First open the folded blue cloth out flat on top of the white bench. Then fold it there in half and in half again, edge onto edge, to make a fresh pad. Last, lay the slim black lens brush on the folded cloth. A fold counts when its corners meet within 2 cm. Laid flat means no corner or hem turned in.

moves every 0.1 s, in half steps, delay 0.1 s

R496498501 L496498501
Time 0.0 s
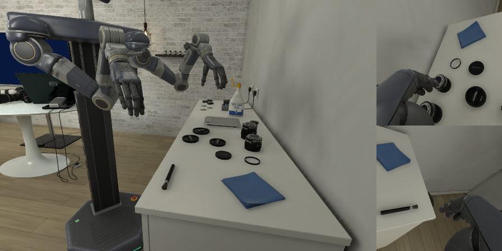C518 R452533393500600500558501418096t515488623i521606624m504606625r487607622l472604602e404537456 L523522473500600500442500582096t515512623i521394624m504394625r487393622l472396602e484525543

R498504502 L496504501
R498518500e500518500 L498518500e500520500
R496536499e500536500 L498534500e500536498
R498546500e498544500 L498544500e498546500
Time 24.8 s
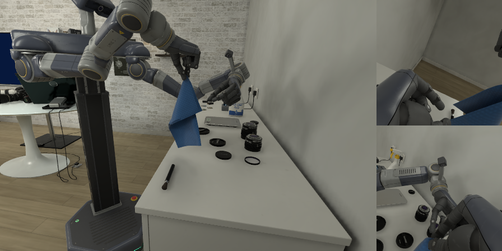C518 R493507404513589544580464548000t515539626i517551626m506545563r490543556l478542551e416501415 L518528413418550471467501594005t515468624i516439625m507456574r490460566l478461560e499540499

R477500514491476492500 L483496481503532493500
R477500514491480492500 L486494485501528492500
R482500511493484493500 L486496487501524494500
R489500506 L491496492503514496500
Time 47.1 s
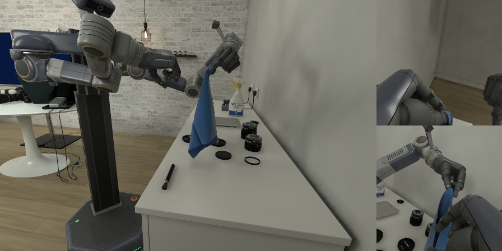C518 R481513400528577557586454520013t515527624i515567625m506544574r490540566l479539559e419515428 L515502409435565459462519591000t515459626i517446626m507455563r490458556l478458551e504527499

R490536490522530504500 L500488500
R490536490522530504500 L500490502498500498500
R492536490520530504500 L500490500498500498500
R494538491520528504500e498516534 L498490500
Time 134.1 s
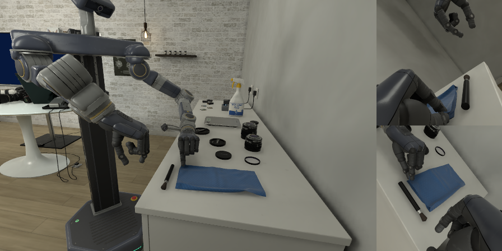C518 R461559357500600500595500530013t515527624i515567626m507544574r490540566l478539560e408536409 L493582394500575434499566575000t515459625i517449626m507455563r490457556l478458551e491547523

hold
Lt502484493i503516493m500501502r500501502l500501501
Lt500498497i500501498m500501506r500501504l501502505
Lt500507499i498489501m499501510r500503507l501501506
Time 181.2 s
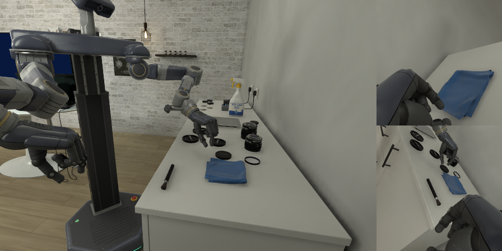C518 R433556337514598511576482563013t515527624i515567626m507544574r490540566l478539560e391526384 L516571413527590465441544567007t515469624i515438625m506456574r490460566l479461559e503514522

L480502521494514491500e482522539
L490500508497506495500
hold
hold
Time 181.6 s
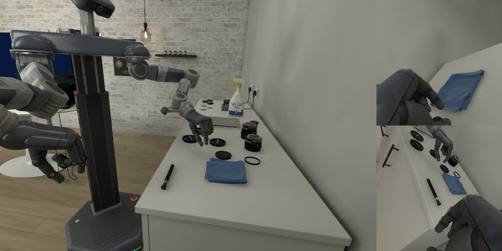C518 R433557337514598511576482563013t515527624i515567626m507544574r490540566l478539560e391526383 L512572417529586459450550571007t515469624i515438625m506456574r490460566l479461559e499519531

hold
hold
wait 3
Le495518503
Le483548513
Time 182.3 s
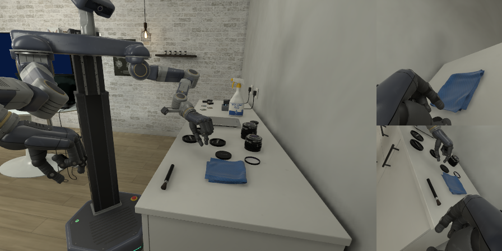C518 R433557337514598511576482563013t515527624i515567626m507544574r490540566l478539560e391526384 L512572417529587459450550571007t515469624i515438625m506456574r490460566l479461559e499519531

Le475568516
Le469572513
Le466572510
Le462572505
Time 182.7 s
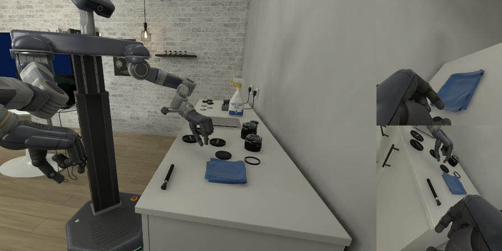C518 R433556337514598511576482563013t515527624i515567626m507544574r490540566l478539560e391526384 L512572417529587459450550571007t515469624i515438625m506456574r490460566l479461559e494532534

Le462572499
Le458570494
Le455568490
Le452566485
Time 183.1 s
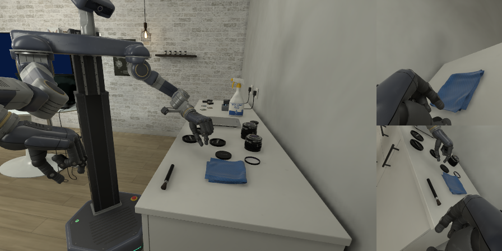C518 R433557337514598511576482563013t515527624i515567626m507544574r490540566l478539560e391526383 L512572417529587459450550571007t515469624i515438625m506456574r490460566l479461559e485548535

Le449564480
Le446562474
Le445558469
L500500500t500502500i500498500e445552465
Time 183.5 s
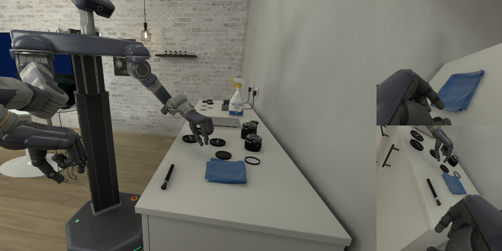C518 R433557337514598511576482563013t515527624i515567626m507544574r490540566l478539560e391526383 L512572417529587459450550571007t515469624i515438625m506456574r490460566l479461559e473562531

L501502492506506501500t500511500i500489500e489520472
L502502480511516504500t500519500i500481500e548478483
L504502468515522505500t500517500e580448486
L505502464517524505500
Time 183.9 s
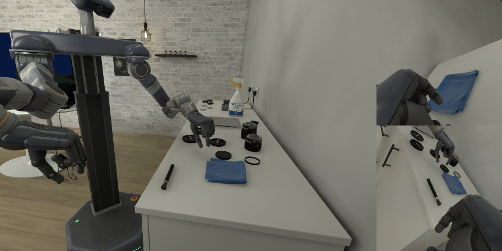C518 R433557337514598511576482563013t515527624i515567626m507544574r490540566l478539560e391526383 L513573413524590462455545577026t515481625i515424625m506456574r490460566l479461559e471566526

L505502464517526507500
L503502464517526507500
L503500462517524505500
L503502462519524506500
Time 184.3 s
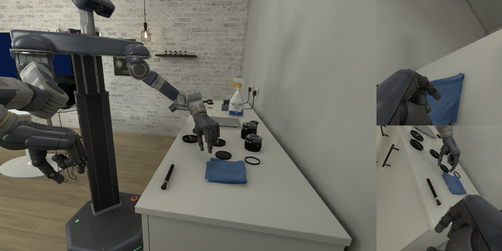C518 R433557337514598511576482563013t515527624i515567626m507544574r490540566l478539560e391526384 L514574405513595472469531590036t515488624i515419625m506456574r490460566l479461559e489551521

L503502464519526508500
L503502464517526507500
L502500466515524505500
L499502471513520505500
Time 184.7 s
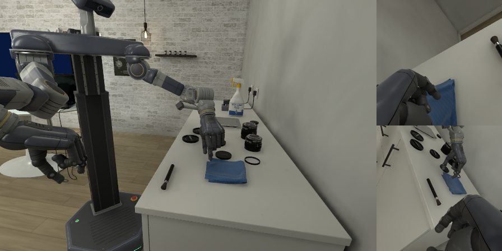C518 R433557337514598511576482563013t515527624i515567626m507544574r490540566l478539560e391526384 L515575397503599485487516598036t515488624i515419625m506456574r490460566l479461559e499539509

L499500482507512503500
hold
L498498502
hold
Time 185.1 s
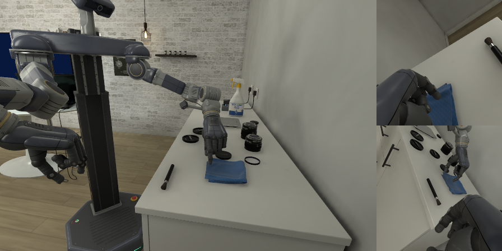C518 R433557337514598511576482563013t515527624i515567626m507544574r490540566l478539560e391526384 L515575394501599489494511599036t515488624i515419625m506456574r490460566l479461559e501536501

hold
L498506500
L500516500
L500522498e499504494
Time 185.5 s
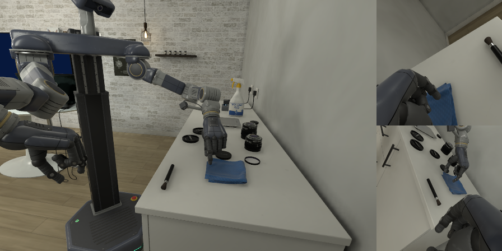C518 R433557337514598511576482563013t515527624i515567626m507544574r490540566l478539560e391526384 L515576394501599489494511599036t515488624i515419625m506456574r490460566l479461559e501536501

L502522498
L502520498
L500520498
L500512500
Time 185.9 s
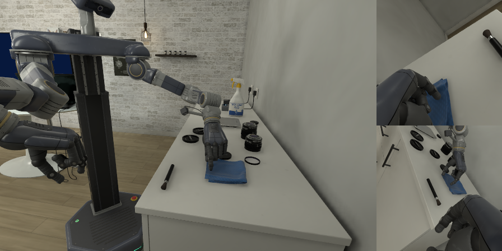C518 R433557337514598511576482563013t515527624i515567626m507544574r490540566l478539560e391526384 L516582393500599489494511599036t515488624i515419625m506456574r490460566l479461559e500538501

hold
hold
L498502498502502500500t500501500i500499500
L499502494t500510500i500491500
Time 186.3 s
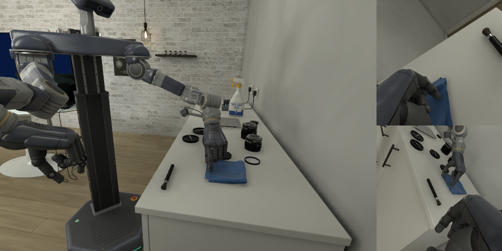C518 R433557337514598511576482563013t515527624i515567626m507544574r490540566l478539560e391526384 L516582393500599490494510599036t515489624i515419625m506456574r490460566l479461559e500538500

L497502493502502500500t500511500
L497502493504504499500t500511500i500493500
L499502496
L499502496502502500500t501505499
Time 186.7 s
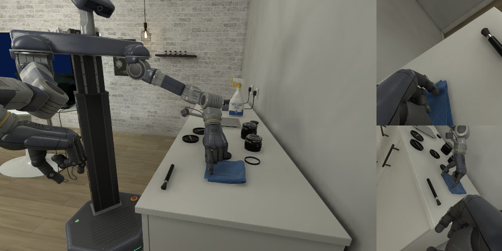C518 R433557337514598511576482562013t515527624i515567626m507544574r490540566l478539560e391526384 L516582391500600493497507600051t515499625i515410625m506456574r490460566l479461559e500537497

hold
Lt501501500
L498500502t501499500
hold
Lt500495500i500505500
L498492502t500486500i500513500
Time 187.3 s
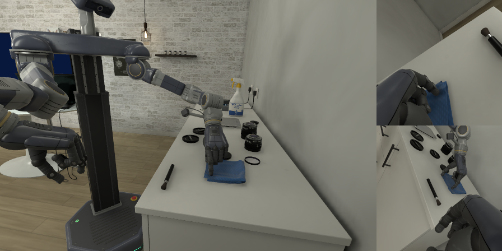C518 R433557337514598511576482563013t515527624i515567626m507544574r490540566l478539560e391526384 L516583391500600494497506600053t515501624i515410625m506456574r490460566l479461559e500537496

L498484502t500485501i500513500
L498482502500504500500t500486500i500512500
L496486501502508500500t500488500i500512500
L496490501502510498500t500491500i500507500
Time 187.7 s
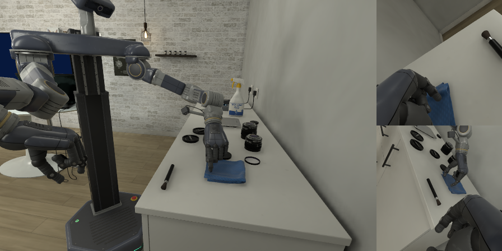C518 R433557337514598511576482563013t515527624i515567626m507544574r490540566l478539560e391526384 L516580391500600494499506600032t515487624i515423625m506456574r490460566l479461559e501536496

L495492503502512498500t500491500i500505500
L495496503504514501500t500499500i500504499
L496500501504516501500t501491498i501513497m500500497r500500498l500500498
L496502501504514499500t500499500i499500500m500501500r500500501l500501500
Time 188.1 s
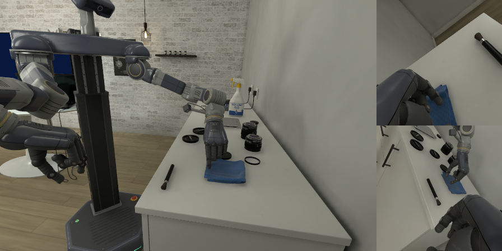C518 R433557337514598511576482563013t515527624i515567626m507544574r490540566l478539560e391526384 L515579391500600496508504600018t515477624i515431625m506456574r490460566l479461559e501535494

L495502503502512498500t500493499i500505499m500500499r500500499l500500499
L494504501502508500500t499501501i499495502m500500502r500500501l500500501
L496506501502506500500t500496500i500503500m500499500
L498506502t500502501i500496501m500500501
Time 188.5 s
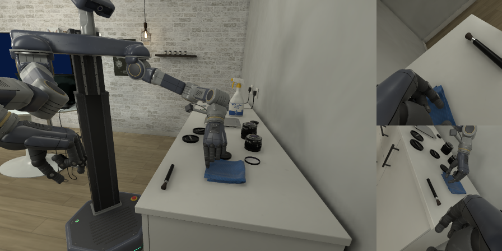C518 R433557337514598511576482563013t515527624i515567626m507544574r490540566l478539560e391526384 L514580391499600498517502599010t515472624i515437624m506457573r490460565l478461559e501534492

L500508502
L498508502e500498498
L498506502
L498506502
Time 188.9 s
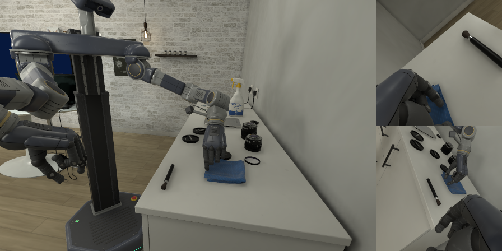C518 R433557337514598511576482563013t515527624i515567626m507544574r490540566l478539560e391526384 L514582391499600499518501598014t515473624i516433625m506457574r490460566l478461559e501535491

L498506502
hold
hold
L498502500502500498500t500495500i499503500
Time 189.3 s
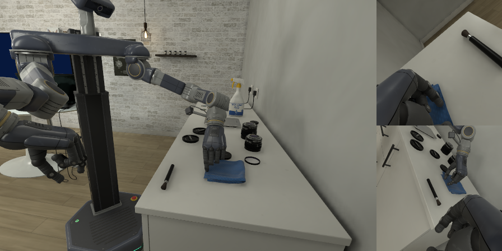C518 R433557337514598511576482563013t515527624i515567626m507544574r490540566l478539560e391526384 L514583391500600499518501598013t515473624i516433625m506457574r490460566l478461559e501535491

L496500497504500499500i500504500
L497500495t500494500i500505500
L497500495t500495500i500505500
L497500495t500495500i500505500
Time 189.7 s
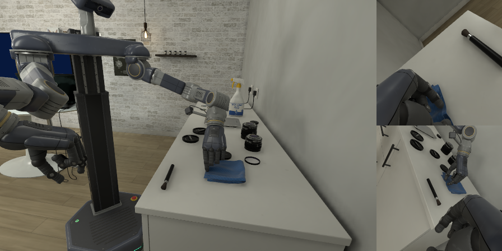C518 R433557337514598511576482563013t515527624i515567626m507544574r490540566l478539560e391526384 L514583391500600501518499598008t515469624i515436625m506457574r490460566l478461559e501534490

L497500495t500495500i500505500
L497500495t500495500i500505500
L497500495t501495500i501505500
L496500497t501495500i501506500
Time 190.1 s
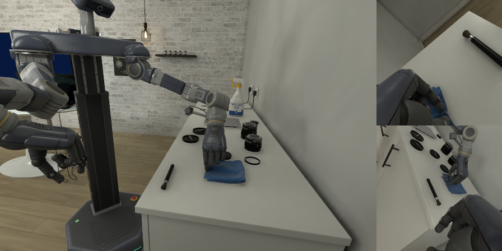C518 R433557337514598511576482563013t515527624i515567626m507544574r490540566l478539560e391526384 L514583389500600501518499598000t515464625i516442626m506457574r490460566l478461559e501534489

L496500497t500494500i501506500
Lt500492499i501507499
L496502499t500491499i501508498
Lt501492498
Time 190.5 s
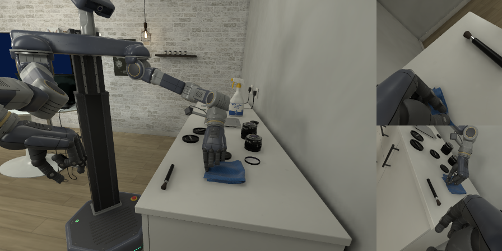C518 R433557337514598511576482563013t515527624i515567626m507544574r490540566l478539560e391526384 L514582389500600501518499598000t515462626i516446626m506457574r490460566l478461559e501533488

Lt502484494i503516494m500500498r500500498l501500498
Lt503476490i504523490m500500497r500500497
Lt503474488i504526488m500500497l501500497
Lt503474489m500500497r500500497
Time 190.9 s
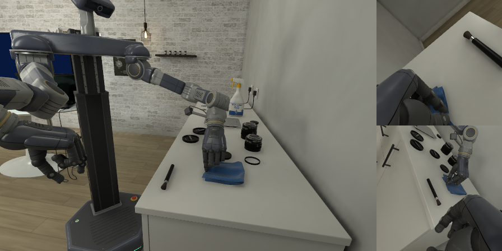C518 R433557337514598511576482563013t515527624i515567626m507544574r490540566l478539560e391526384 L514582388500600501518499598000t515461626i518447626m506456573r490460564l479461558e501533488

L498500502m500500497r500500497l501500498
L499492504m500500497l501499498
L501480504m500500497r500500497l500500498
L501472504m500500497l500500498
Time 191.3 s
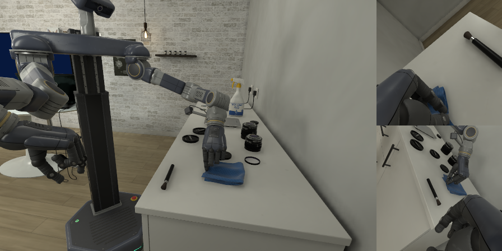C518 R433557337514598511576482563013t515527624i515567626m507544574r490540566l478539560e391526384 L514582389500600501518499598000t514461625i517447626m506456568r490460561l479460555e501533488

L501468506m500500497r500499497l500500498
L501470506m500500497l500499498
L501474504r500499498
L502482502m500499498r500499498l500499499
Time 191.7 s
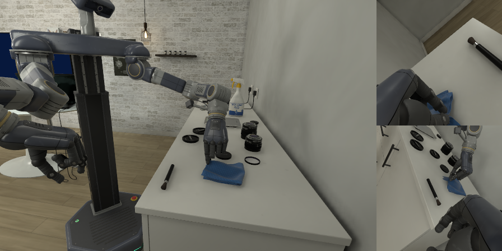C518 R433557337514598511576482563013t515527624i515567626m507544574r490540566l478539560e391526384 L515575390500600501518499598000t514461625i517447626m506456565r490459558l479460552e502531489

L500490502l500499499
Lm500499499r500499499
Lr499499499l500499499
Lr499498499
L500498502
L504498501
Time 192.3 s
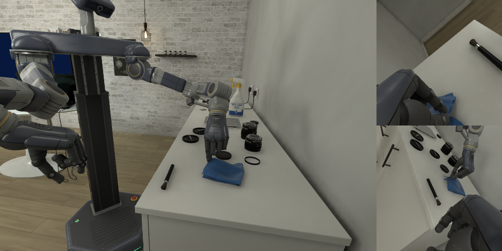C518 R433557337514598511576482563013t515527624i515567626m507544574r490540566l478539560e391526384 L515574390500600501518499598000t514461625i517447626m506455563r490458556l478458551e502530489

L506498499
L506502499
L504508501
L502518500e497502493
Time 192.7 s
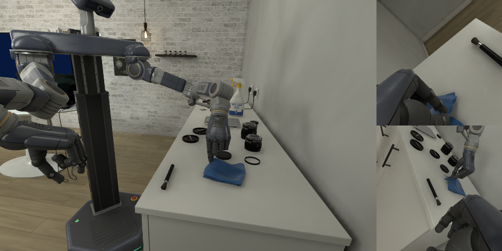C518 R433557337514598511576482563013t515527624i515567626m507544574r490540566l478539560e391526384 L517574389500600501518499598000t514461625i517447626m506455563r490457556l478458551e502530488

L500524500
L496524501
L494522501
L496518501
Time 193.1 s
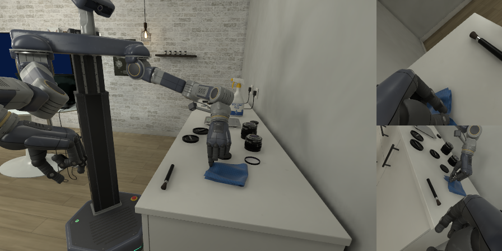C518 R433557337514598511576482563013t515527624i515567626m507544574r490540566l478539560e391526384 L517579389500600501518499598000t514461625i517447626m506455563r490457556l478458551e501531488

L498514502
L498510502
hold
hold
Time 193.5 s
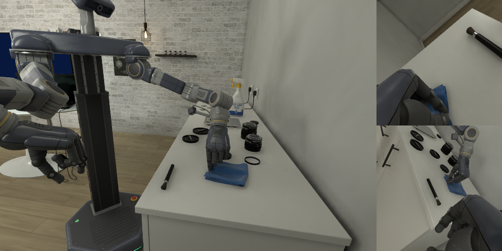C518 R433557337514598511576482563013t515527624i515567626m507544574r490540566l478539560e391526384 L517582389500600500518500598000t514461625i517447626m506455563r490457556l478458551e500533488

hold
L498502502500502500500t503475490i504524490
L498500502500504500500t502487495i501512495m500501503r500501502l500501501
L498500502500504500500t501505498i499493499m500502507r500502506l501502505
L498500502500504500500t501514499i498482500m500500508r501504508l501503508
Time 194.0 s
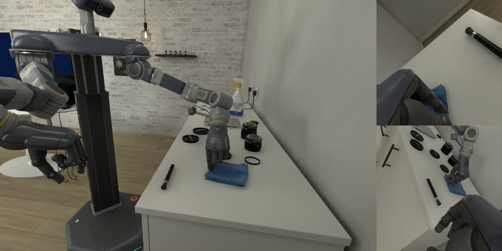C518 R433557337514598511576482563013t515527624i515567626m507544574r490540566l478539560e391526384 L517583389500600500520500598000t514462626i516448626m506455563r490457556l478458551e500533488

Lt501516499i498478500m500501504r500502508
L498500502500502500500i499482499m500500502
L498500502500504500500t500505500i499488499m500500502r500500502l500500502
L498500502500504500500i500493499r500500501
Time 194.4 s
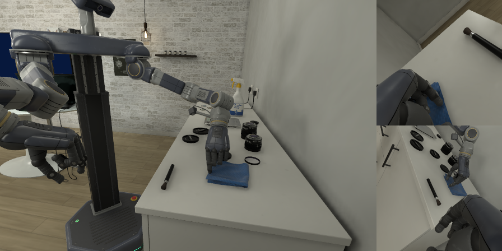C518 R433557337514598511576482563013t515527624i515567626m507544574r490540566l478539560e391526384 L517583389500600500522500598018t515476624i515429625m507457571r490460565l479461559e500534487

L498500502500504500500t500496500i500495500m500500503
L498500502500504500500t501491499i501506500m500500501r500499499l501500499
Lt501484497i502515499m500500498r500500497l501500497
Lt502479494i503522496m500500497
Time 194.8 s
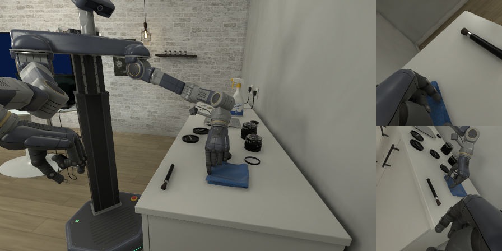C518 R433557337514598511576482563013t515527624i515567626m507544574r490540566l478539560e391526384 L517583390500600500525500597019t515474624i515424624m506457573r490460566l478461560e500534487

Lm500500497r500500497l501500497
Lt500494499i500506499m500500497r500500497l501499497
Lt499502502i499498502m500500497
Lt499504502i499496502m500500497r500500497l500500498
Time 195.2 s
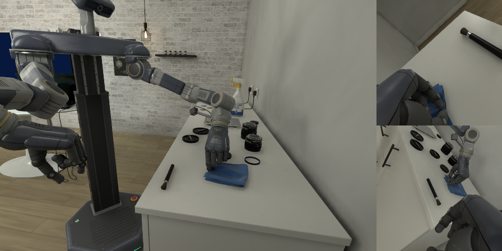C518 R433557337514598511576482563013t515527624i515567626m507544574r490540566l478539560e391526384 L517583389500600500525500597000t517458620i517441622m507456570r490460562l479461556e500534487

Lm500500497r500499497l500500498
Lt499503501i499497501r500499498l500499499
Lt500502501i499497501m500499500r500498500l500499500
Lt500503501i499497501m500500502r500499502l500500501
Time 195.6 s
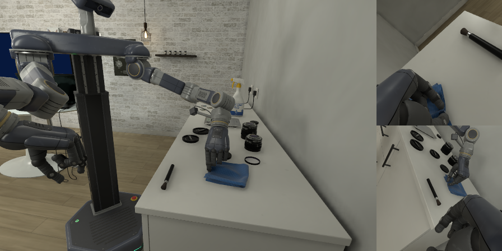C518 R433557337514598511576482563013t515527624i515567626m507544574r490540566l478539560e391526384 L517583390500600500525500597000t515462622i516438624m507456566r490459559l479460553e500534487

Lt500502501m500500503l500500502
Lt500502501m500500503r500501503l500500502
Li500498501m500500503l500500502
Lr500501502l500501502
Lm500500502r500500502l501501502
L500498500m500500502
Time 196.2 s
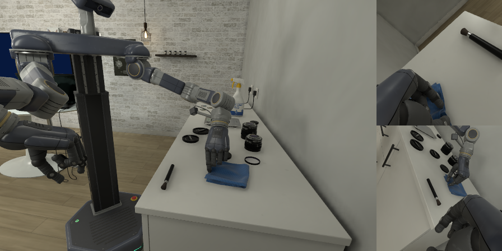C518 R433557337514598511576482563013t515527624i515567626m507544574r490540566l478539560e391526384 L517583390500600500525500597004t515465624i516435625m507456570r490460563l478460556e500534487

hold
L498496502r500500501l500500501
hold
Lm499500501
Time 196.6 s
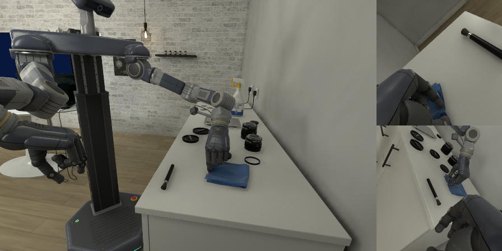C518 R433557337514598511576482563013t515527624i515567626m507544574r490540566l478539560e391526384 L517582389500600500525500597004t515465624i516434625m507457572r491459564l479461558e500533486

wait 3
L498496502t500503501m500500501r500500501l500500501
Lt500507501i499498500
Lt500509500m500500501r500500501l500500501
hold
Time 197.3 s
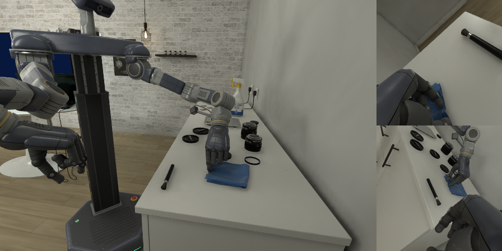C518 R433557337514598511576482563013t515527624i515567626m507544574r490540566l478539560e391526384 L517582390500600500525500597009t515469625i515433626m506457574r491460565l479461559e500533487

Li500499500
Lt500502500
hold
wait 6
L493478503
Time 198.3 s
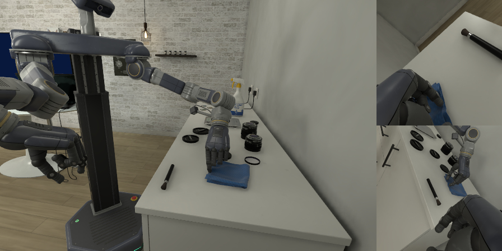C518 R433557337514598511576482563013t515527624i515567626m507544574r490540566l478539560e391526384 L517582390500600500525500597015t515475624i515432626m506457574r491460566l479461559e500533487

L490460508498498500500
L492464519492490499500e507496538
L494478529484480499500e502516564
L499490538478476500500e494532578
